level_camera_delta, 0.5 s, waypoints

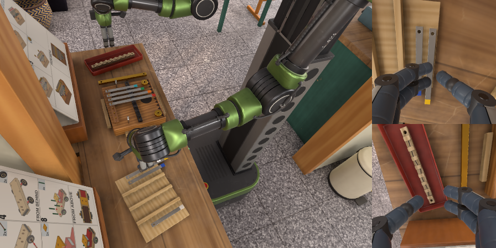R -246 661 870, 0 100 0, 38 0 -93, 28, tips 0 -23 145, 12 22 147, -12 22 147. L -59 751 377, 0 100 1, -54 -1 84, 5, tips 0 12 145, 12 -11 147, -12 -11 147. Base. Camera 808, 10 81 58, 99 -12 0

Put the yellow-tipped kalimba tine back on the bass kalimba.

R500500500500500500501t500500501i500500500m500500500 L503534493499499500501t500500500i500500500m500500500 B500500500
